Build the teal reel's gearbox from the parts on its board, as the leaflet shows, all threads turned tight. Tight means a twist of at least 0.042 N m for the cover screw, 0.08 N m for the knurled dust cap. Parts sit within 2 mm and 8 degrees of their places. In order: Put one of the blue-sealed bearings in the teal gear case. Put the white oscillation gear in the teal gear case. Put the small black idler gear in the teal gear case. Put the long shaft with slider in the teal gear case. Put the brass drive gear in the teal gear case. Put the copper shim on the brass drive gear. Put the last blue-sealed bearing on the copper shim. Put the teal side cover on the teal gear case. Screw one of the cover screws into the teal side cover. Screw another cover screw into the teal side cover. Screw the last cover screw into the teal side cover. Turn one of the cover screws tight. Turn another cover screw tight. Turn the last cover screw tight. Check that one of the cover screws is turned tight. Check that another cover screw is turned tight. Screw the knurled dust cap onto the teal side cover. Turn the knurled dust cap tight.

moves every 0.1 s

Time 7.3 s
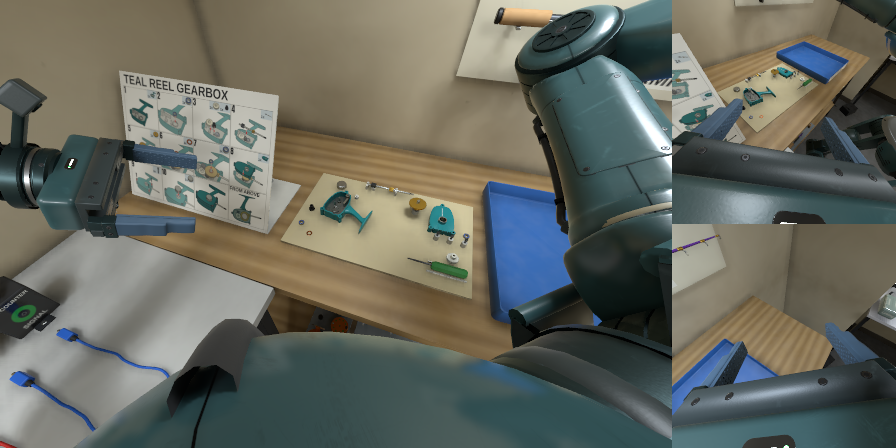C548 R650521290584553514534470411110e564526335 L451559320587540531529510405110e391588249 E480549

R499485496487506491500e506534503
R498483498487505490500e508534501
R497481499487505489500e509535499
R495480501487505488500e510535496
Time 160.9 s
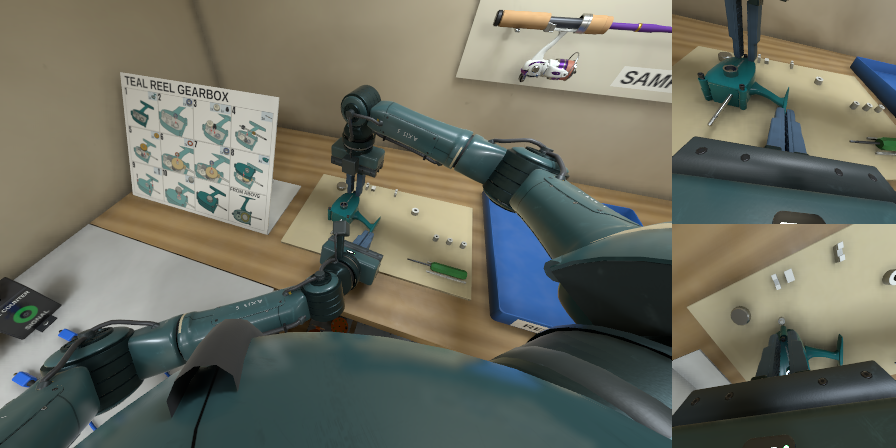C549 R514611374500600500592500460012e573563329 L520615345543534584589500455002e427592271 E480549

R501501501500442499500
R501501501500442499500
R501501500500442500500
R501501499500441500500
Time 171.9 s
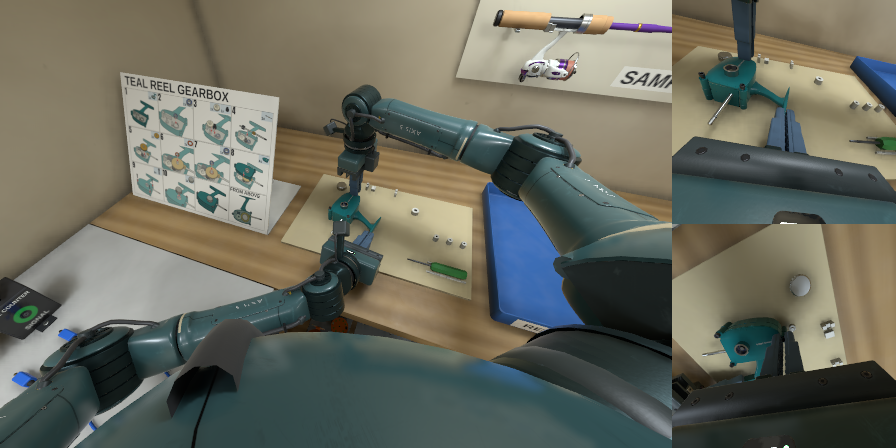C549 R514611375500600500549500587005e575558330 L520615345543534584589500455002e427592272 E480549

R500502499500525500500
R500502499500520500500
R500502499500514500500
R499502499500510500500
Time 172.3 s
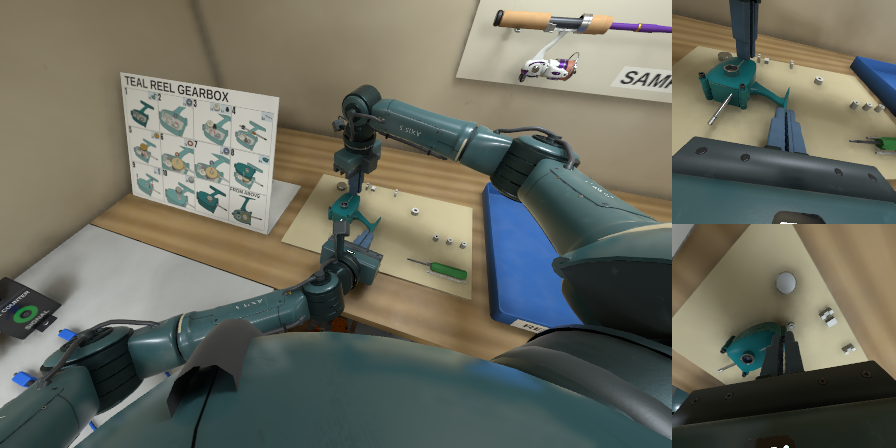C549 R514611375500600500572500569005e575559330 L520615345543534584589500455002e427592272 E480549

R499502499500509500500
R500502499500509500500
R500502499500511500500
R500502499500517500500
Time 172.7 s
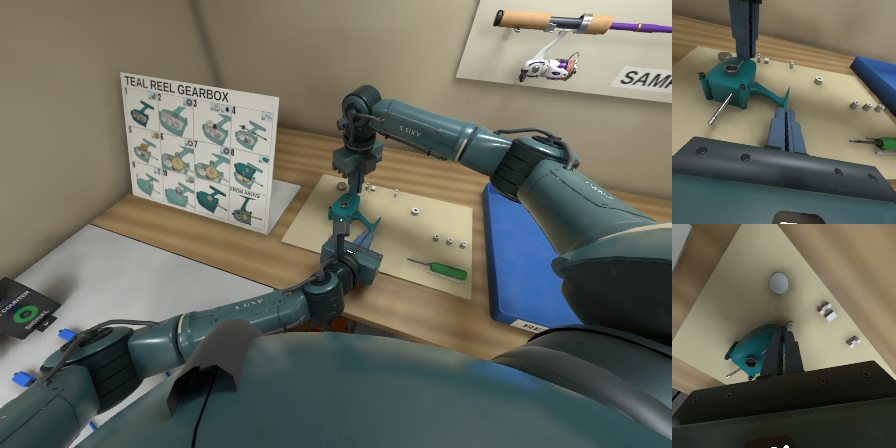C549 R514611375500600500580500560005e575559330 L520615345543534584589500455002e427592272 E480549

R499502499500523500500
R499502499500526500500
R499502499500526500500
R499502499500520500500
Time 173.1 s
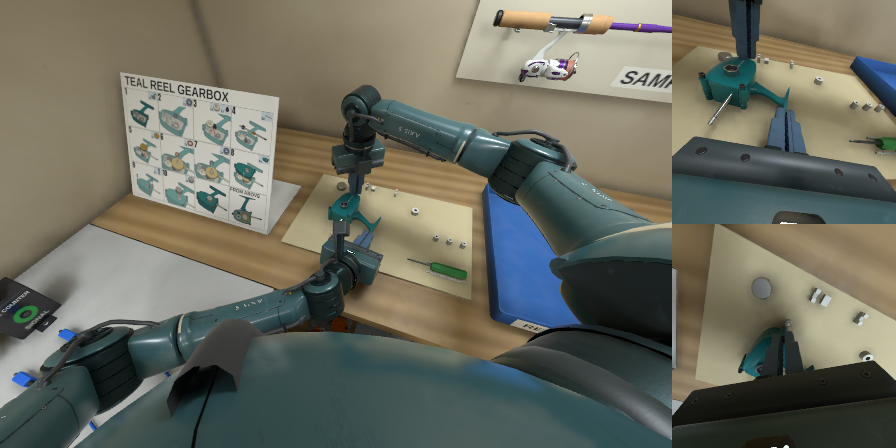C549 R514611375500600500597500526005e574560330 L520615345543534584589500455002e427592272 E480549

R500500500500495500500 L500500500
hold
hold
hold
hold
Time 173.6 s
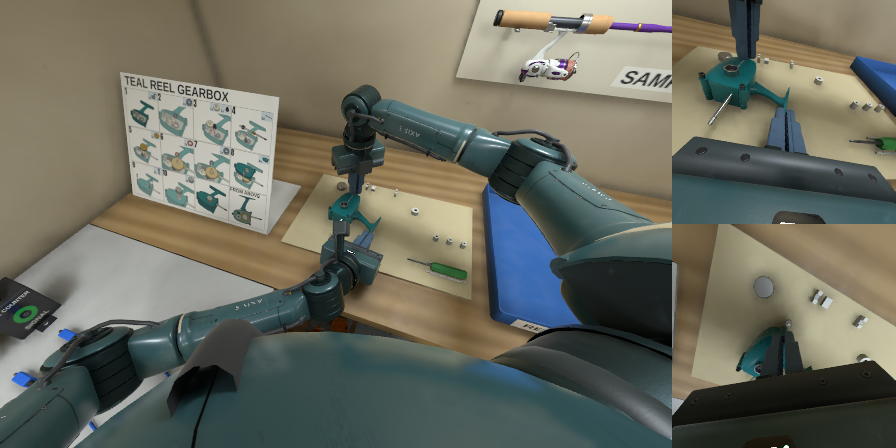C549 R514611375500600500594500534005e574560330 L520615345543534584589500455002e427592271 E480549

R500501500500520500500
R500502500500539500500
R500502500500547500500
R500502499500545500510
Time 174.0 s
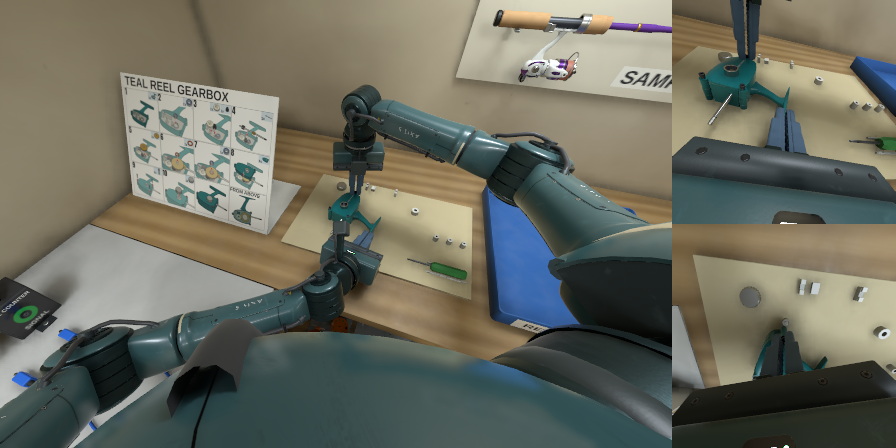C549 R514611375500600500599500490005e574561329 L520615345543534584589500455002e427592272 E480549

R500502499500529500507
R500502500500511500500
R499502501
hold
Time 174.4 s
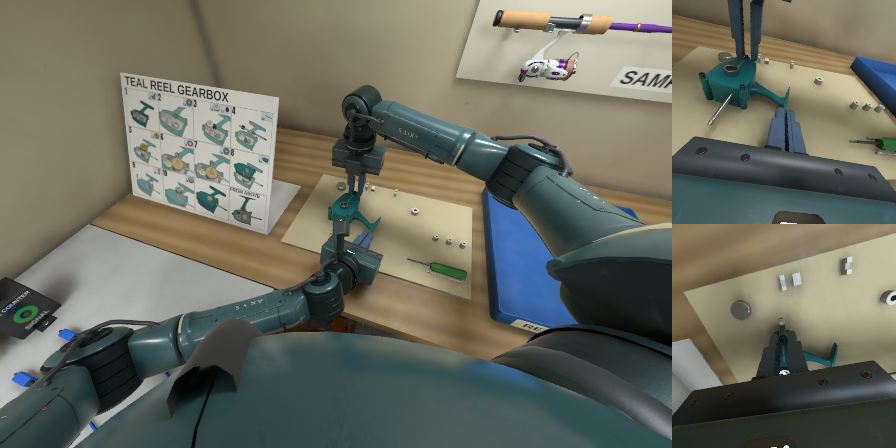C548 R515611375500600500594500465012e574562329 L520615345543534584589500455002e427592272 E480549

hold
R499497501501499500500
R498492500501495500500
R497488498500484500500
R496487496500472500500
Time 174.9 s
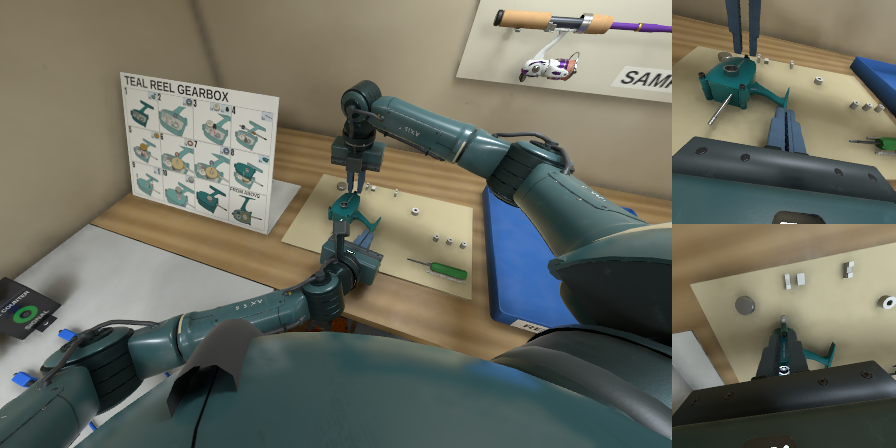C549 R514608374500600500597500475012e574560329 L520614345543534584589500455002e427592271 E480549

R495491495500460500500
R494496495500451500500
R493499494500447500500
R492500493500446500500
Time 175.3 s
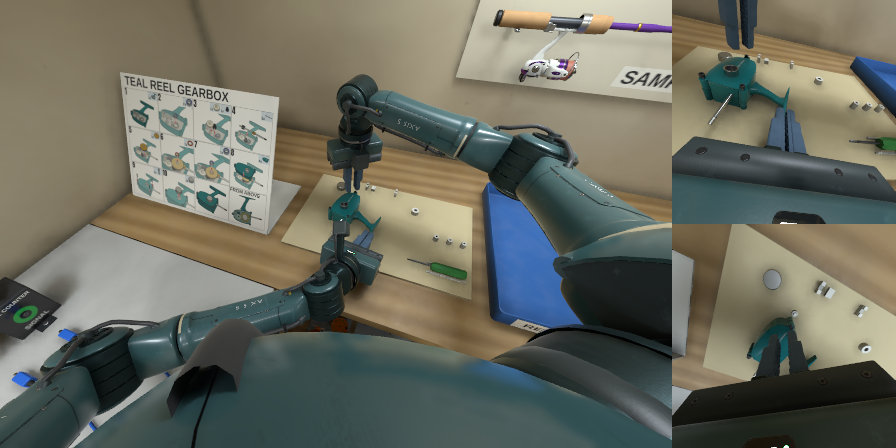C549 R512605372500600500591500542012e574558330 L520615345543534584589500455002e427592271 E480549

R492500493500446499500
R493499493500446499500
R493499494500446500500
R493500494499446500500
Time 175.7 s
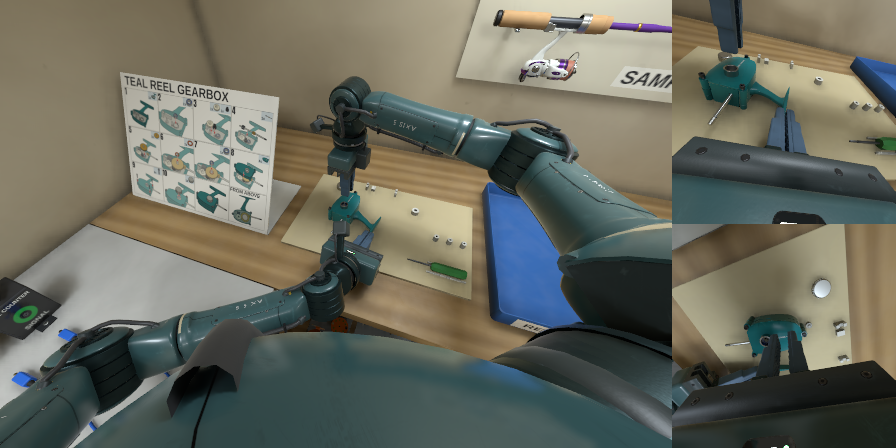C549 R508605369500600501533499594012e573556331 L520615345543534584589500455002e427592271 E480549

R493500494500446500500
R493499493500446500500
R494499493500446499500
R493500493500446499500
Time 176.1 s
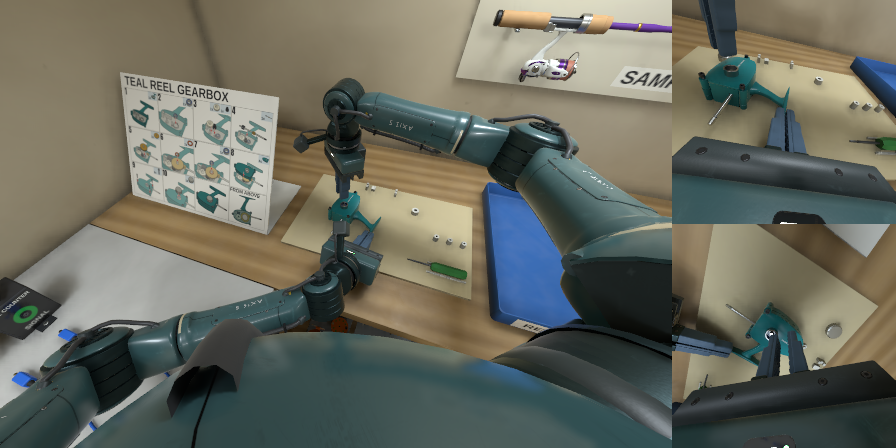C549 R505605366500600501456500590012e572555331 L520615345543534584589500455002e427592271 E480549

R492500494500446500500
R493499494499446500500
R493499493499446499500
R493499493500446499500
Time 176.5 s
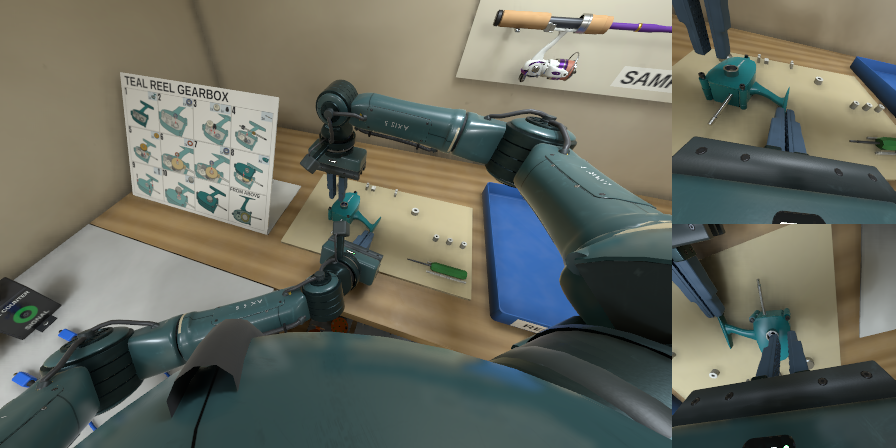C549 R502605363500600500405500530012e571553332 L520615345543534584589500455002e427592271 E480549

R493500494500446500500
R493500494500447500500
R493502494500451500500
R495505495500458499500
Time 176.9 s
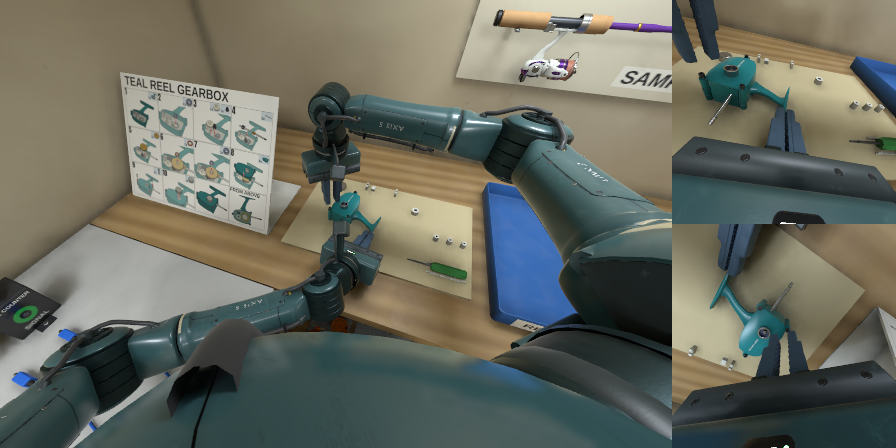C549 R499605361500600501411500455012e569552333 L520615345543534584589500455002e427592271 E480549

R497507497500472499500
R498507498500485500500
hold
hold
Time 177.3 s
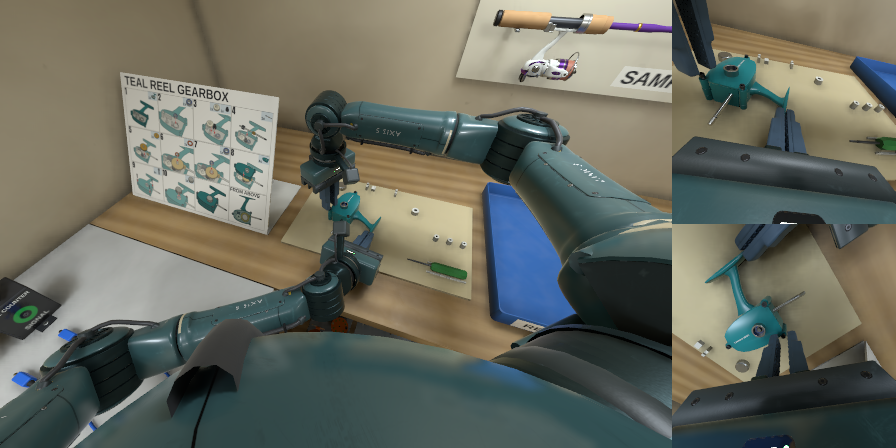C549 R498607360500600501426500432012e569552333 L520615345543534584589500455002e427592271 E480549

R500500500500500500500
hold
R500501500500499500500
R500502501500494500500
R500503501499488500500
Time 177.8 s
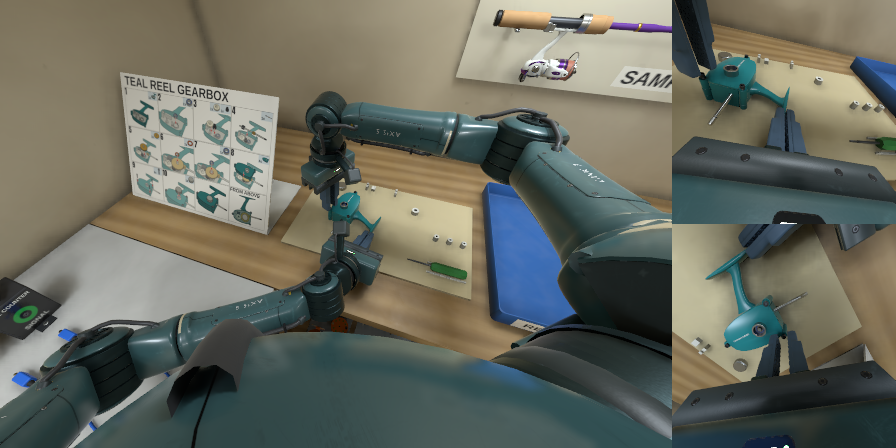C549 R498608360500600500431500428012e569553333 L520615345543534584589500455002e427592271 E480549

R500505500499485500500
R500507500500486500500
R501506501500491500500
R501504501500496500500
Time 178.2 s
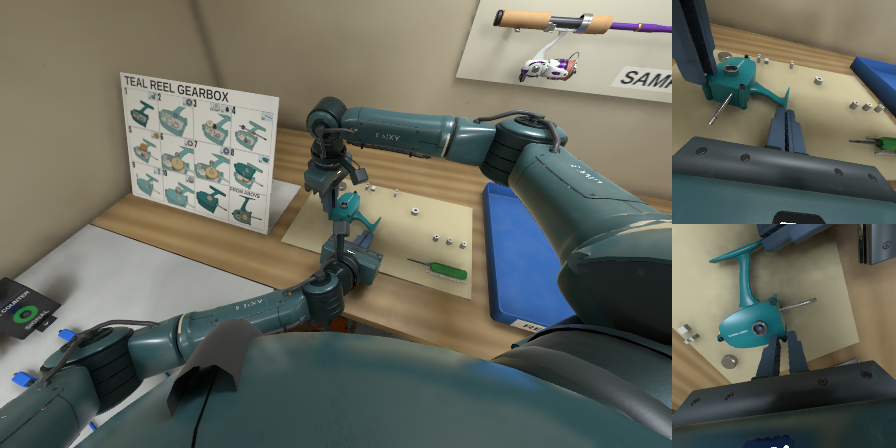C549 R498610360500600500443500418012e568553332 L520615345543534584589500455002e427592271 E480549

R500502500
hold
R500501499500500500496
hold
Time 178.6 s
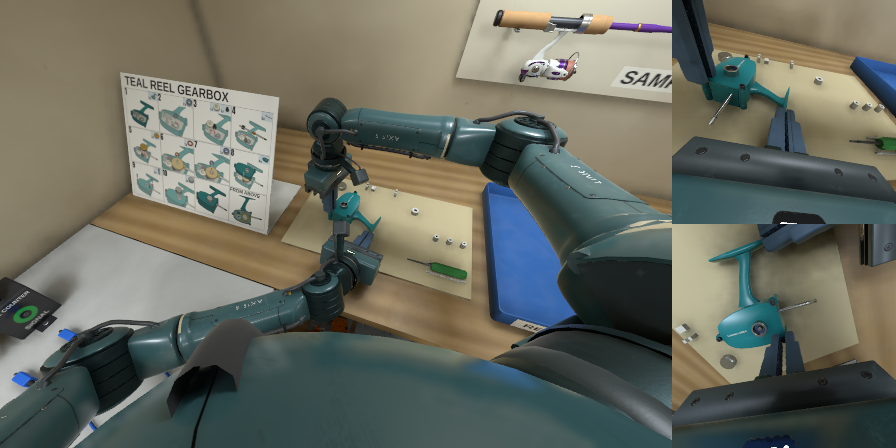C549 R498611360500600500444500417006e568553332 L520615345543534584589500455002e427592271 E480549

R500501501500501500497
hold
hold
R500501500500500500504
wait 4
R500501500500524500500
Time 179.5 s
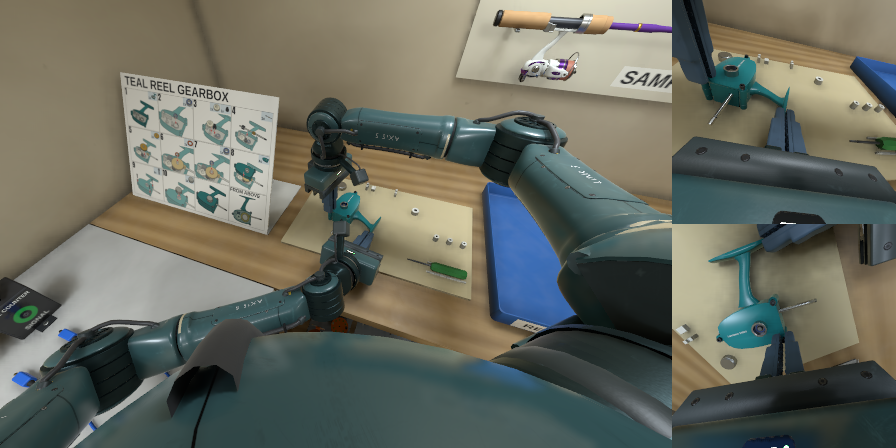C549 R498610360500600500444500417005e568553332 L520615345543534584589500455002e427592271 E480549

R500501500500548500500
R500501500500559500500
R500501500500560500500
R500501501500559500500
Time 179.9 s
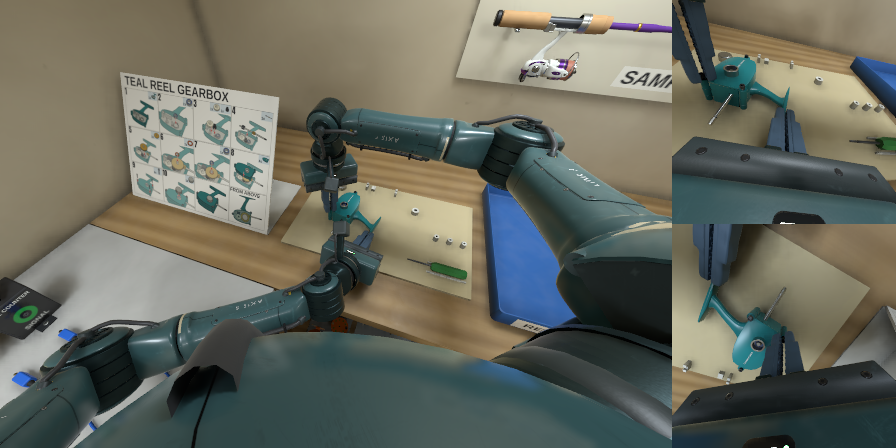C549 R498610360500600500402500481005e568555332 L520615345543534584589500455002e427592271 E480549

R500501501500559500500
R500501501501559500500
R500501500501560500500
R500501500500560500500
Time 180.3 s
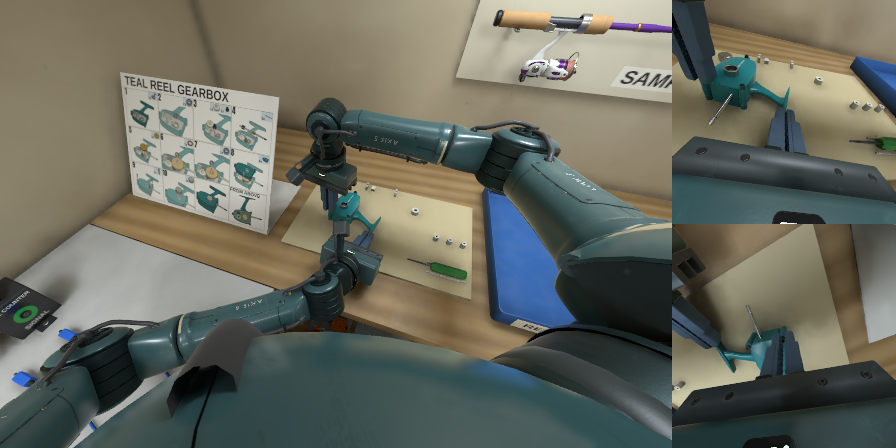C549 R498610360500600500422500563005e568557332 L520615345543534584589500455002e427592271 E480549

R501501500500559500500
R501501500500559500500
R501501500500560500500
R500501500500560500500
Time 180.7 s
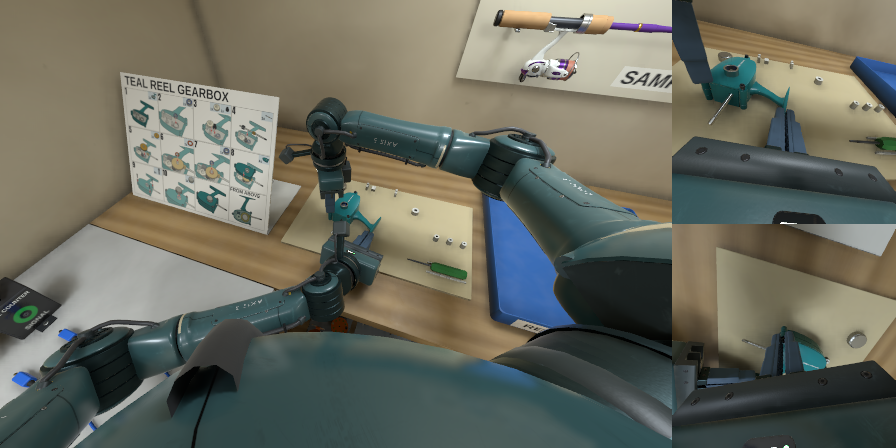C549 R498610360500600499499500600005e568560331 L520615345543534584589500455002e427592271 E480549

R500501500500560500500
R500501500500559500500
R500501500500559500500
R500501500500559500500e498511497
